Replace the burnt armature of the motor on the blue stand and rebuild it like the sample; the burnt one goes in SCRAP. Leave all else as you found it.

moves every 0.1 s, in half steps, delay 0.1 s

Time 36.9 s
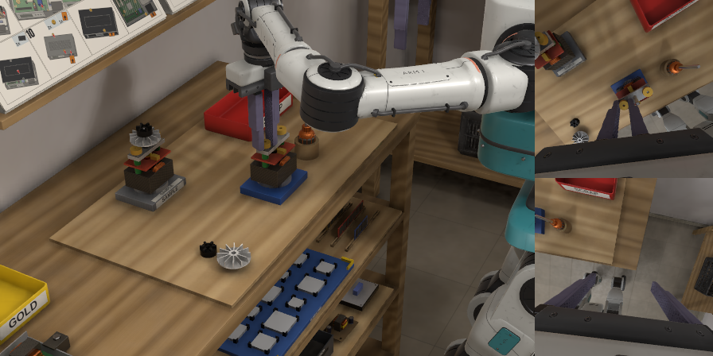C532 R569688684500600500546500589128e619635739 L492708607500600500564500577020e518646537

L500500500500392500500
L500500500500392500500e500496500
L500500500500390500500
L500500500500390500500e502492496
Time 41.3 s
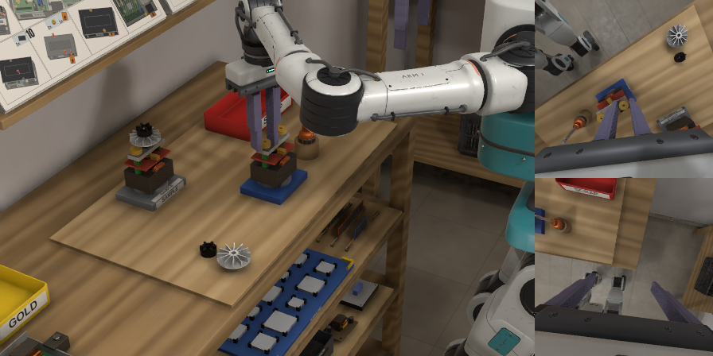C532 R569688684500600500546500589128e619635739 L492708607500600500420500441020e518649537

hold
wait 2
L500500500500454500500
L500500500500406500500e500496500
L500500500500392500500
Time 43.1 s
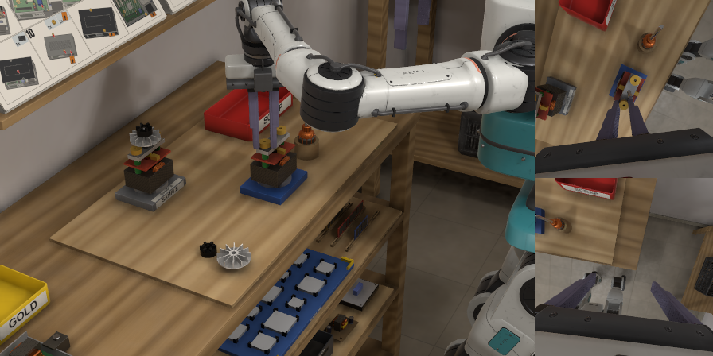C532 R569688684500600500546500589128e619635739 L492708607500600500597500524020e518647537

L500500500500392500500
L500500500500392500500
L500500500500390500500e499494503
L500500500500390500500
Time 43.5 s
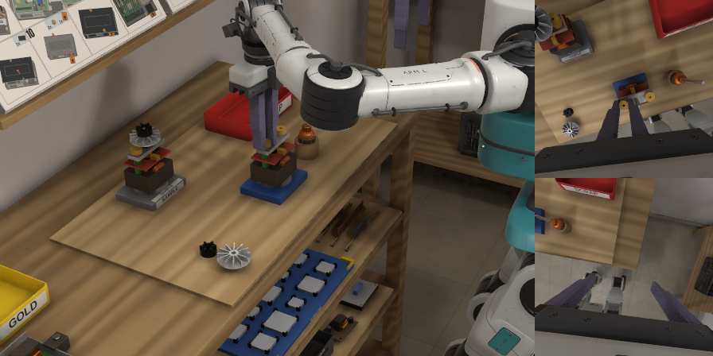C532 R569688684500600500546500589128e619635739 L492708607500600500547500588020e518646537

L500500500500390500500
L500500500500392500500
L500500500500392500500e502490499
L500500500500390500500
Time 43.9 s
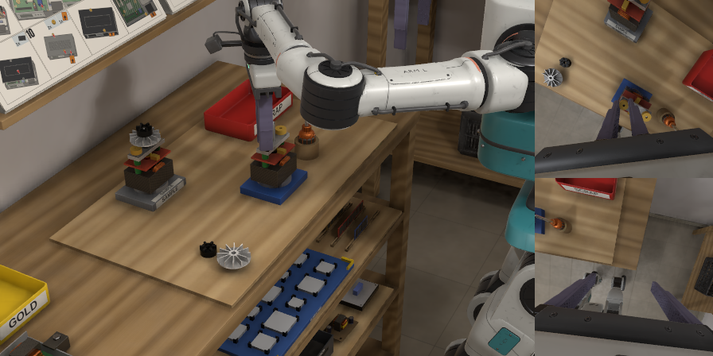C532 R569688684500600500546500589128e619635739 L492708607500600500466500594020e519645537

L500500500500390500500
L500500500500392500500
L500500500500398500510
L499500498500436500506
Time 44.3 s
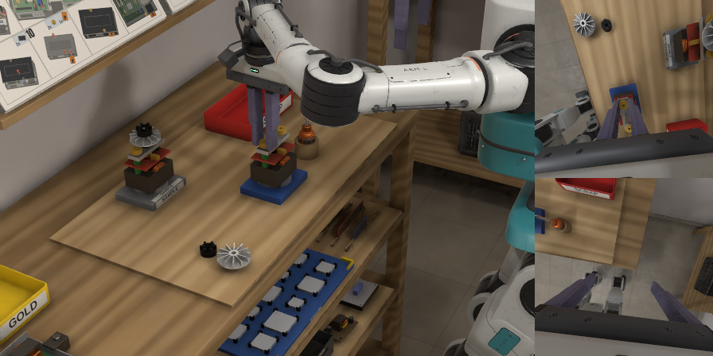C532 R569688684500600500546500589128e619635739 L492708607500600500408500538020e519645537

hold
hold
hold
hold
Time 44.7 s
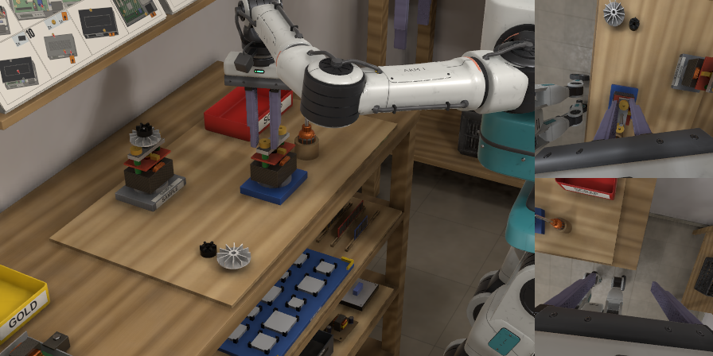C532 R569688684500600500546500589128e619635739 L492708607500600500402500521026e519645537

L501500502500508500500e499492503
L501500502500546500500e499494503
L500500500500588500500
L500500500500606500500
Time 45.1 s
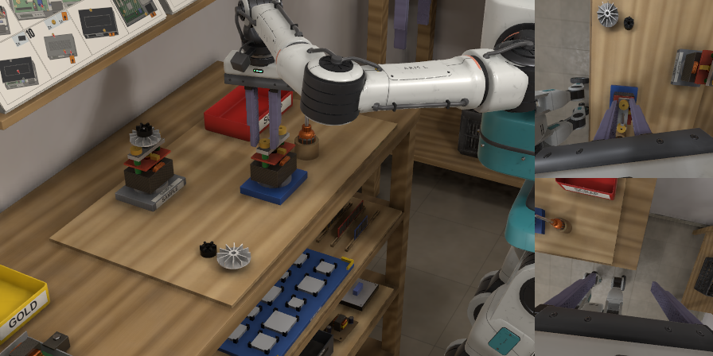C532 R569688684500600500546500589128e619635739 L492708607500600500410500544026e519645537

L500500500500608500500
L500500500500608500500e500500500
L500500500500608500500
L500500500500610500500
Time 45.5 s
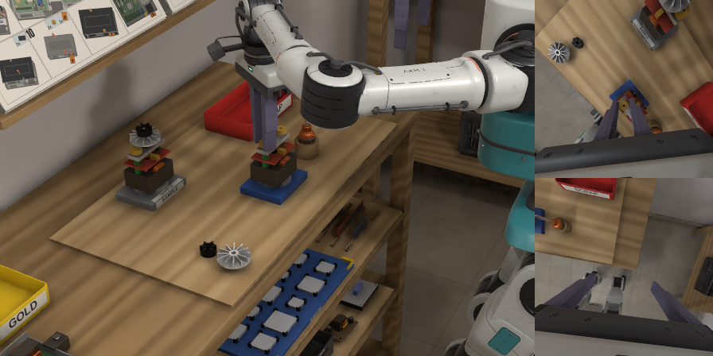C532 R569688684500600500546500589128e619635739 L492707607500600500472500596026e519645537

L500500500500610500500e500502500
L500500500500608500500
L500500500500608500500
L500500500500610500500e500500500
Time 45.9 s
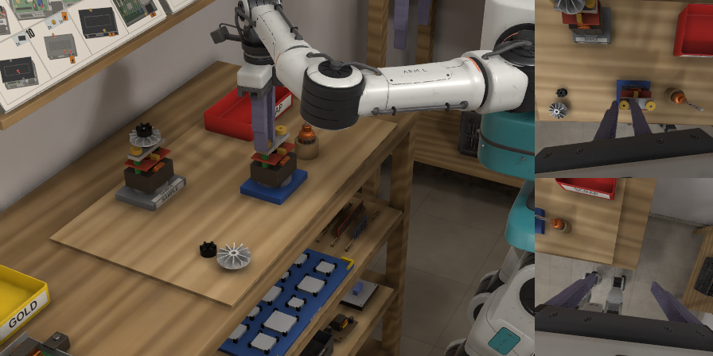C532 R570688684500600500546500589128e619635739 L492708607500600500552500585026e518646537

L499500498500610500500
L500500500500608500500
L500500500500608500500
L500500500500610500500e500500500
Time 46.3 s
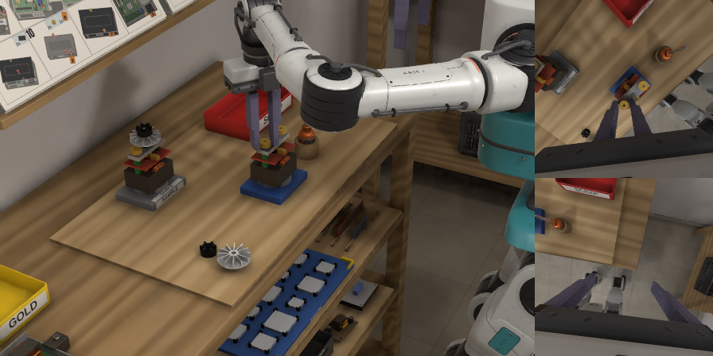C532 R569688684500600500546500589128e619635739 L492708607501600500598499518026e518647537

L500500500500610500500
L500500500501608502500
L500500500501608502500e500500500
L500500500500610500500
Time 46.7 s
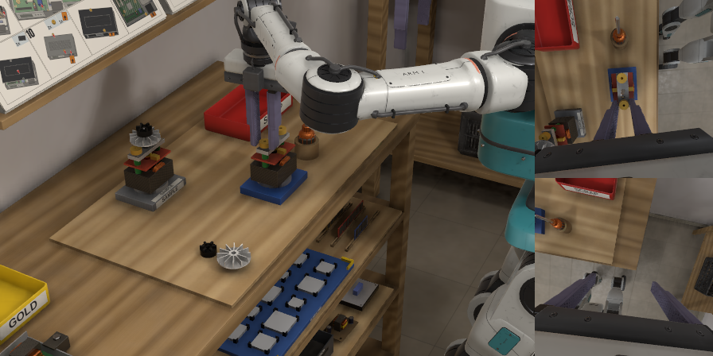C532 R569688684500600500546500589128e619635739 L492708607500600500580500439026e518647537

L500500500500610500500
L500500500500608500500e500500500
L500500500500608500500
L500500500501608502500
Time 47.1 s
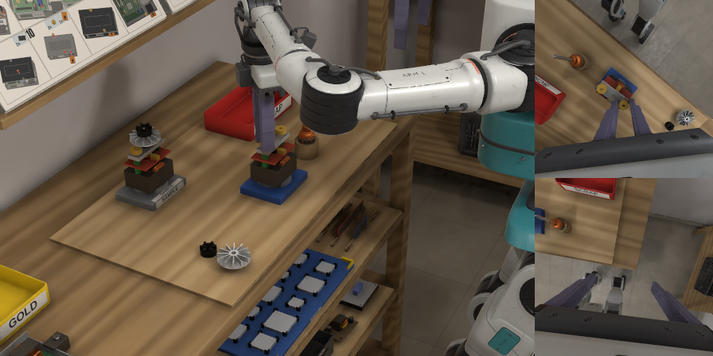C532 R569688684500600500546500589128e619635739 L492708607500600500508500400026e518648537

L500500500500602500500
L500500500500564500500
hold
hold
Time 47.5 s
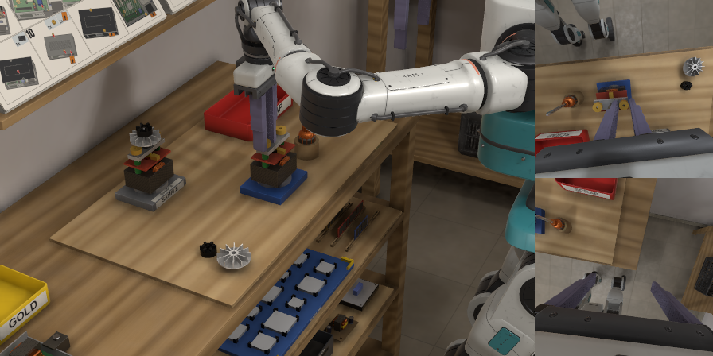C532 R569688684500600500546500589128e619635739 L492708607500600500451500413026e518649537

L500500500500500500484
hold
hold
hold
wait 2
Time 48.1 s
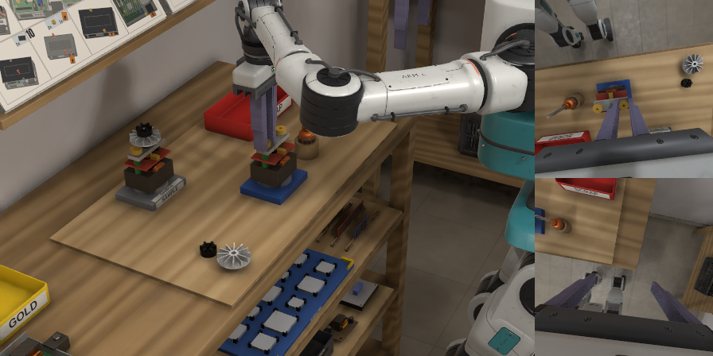C532 R569688684500600500546500589128e619635739 L492708607500600500451500413021e518649537

hold
hold
L500500500500454500500e502492496
L500500500500406500500
L500500500500392500500
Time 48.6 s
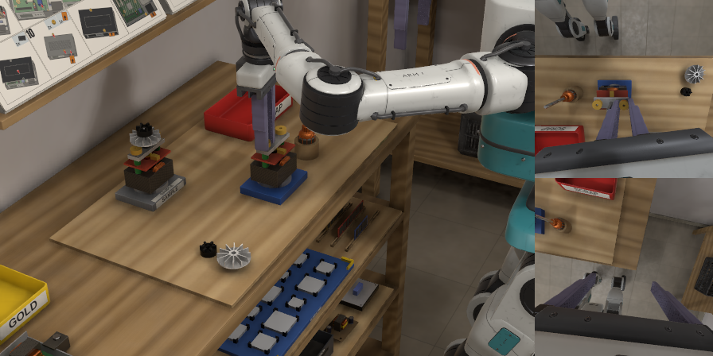C532 R570688684500600500546500589128e619635739 L492708607500600500484500401021e518648537

L500500500500392500500
L500500500500390500500e500494500
L500500500500390500500
L500500500500392500500
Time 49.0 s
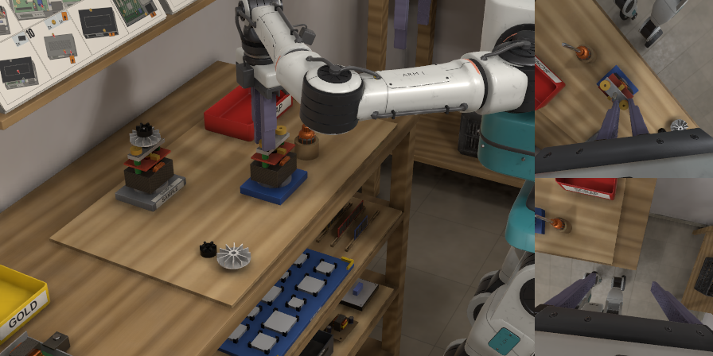C532 R569688684500600500546500589128e619635739 L492708607500600500562500422021e518647537

L500500500500392500500e499496503
L500500500500390500500
L500500500500390500500
L500500500500392500500e499494503
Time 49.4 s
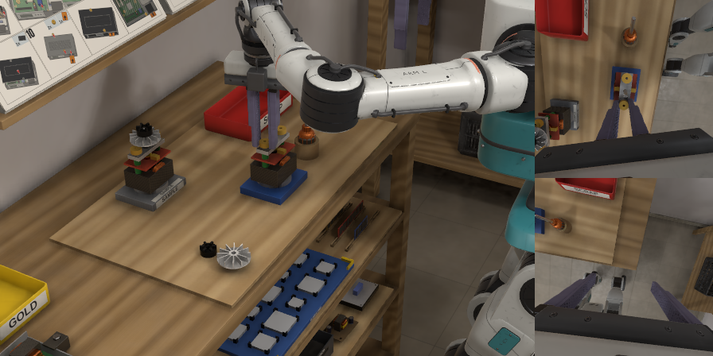C532 R569688684500600500546500589128e619635739 L492708607500600500600500494021e518647537

L500500500500392500500
L500500500500390500500
L500500500500390500500
L500500500500392500500e502494496
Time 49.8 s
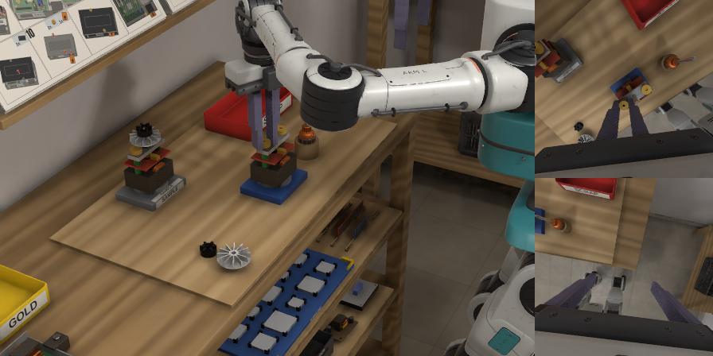C532 R569688684500600500546500589128e619635739 L492708607500600500572500570021e518647537

L500500500500392500500
L500500500500390500500
L500500500500390500500e500496500
L500500500500392500500
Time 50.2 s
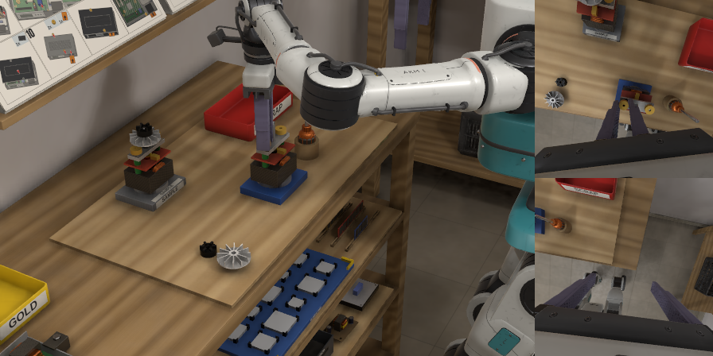C532 R569688684500600500546500589128e619635739 L492708607500600500496500600021e519646537

L500500500500392500500
L500500500500390500500e502494496
L500500500500390500500
L500500500500392500500
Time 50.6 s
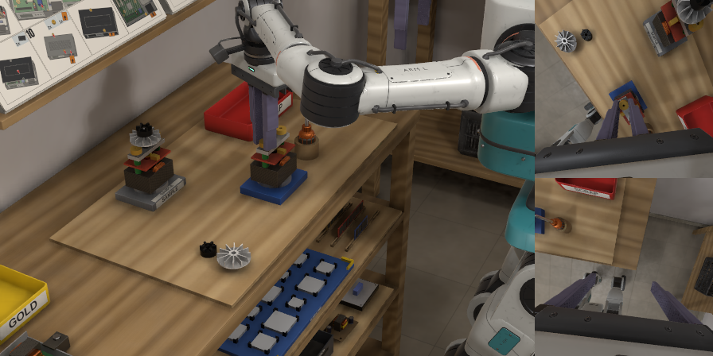C532 R570688684500600500546500589128e619635739 L492707607500600500423500564021e519645537

L500500500500398500510
L500500500500436500505
hold
hold
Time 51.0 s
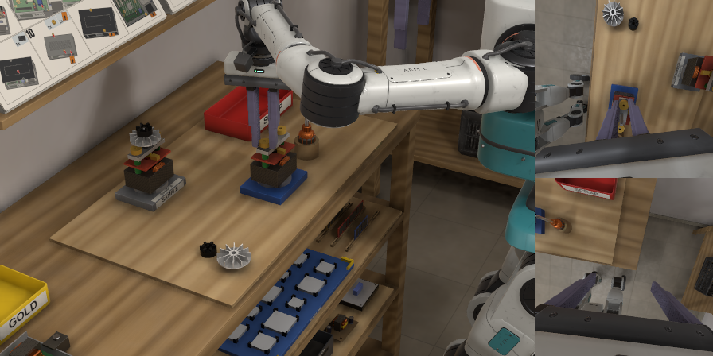C532 R569688684500600500546500589128e619635739 L492707607500600500402500521026e519645537

L500500500500508500500e502492496
L500500500500546500500
L500498500500588500500
L500500500500606500500
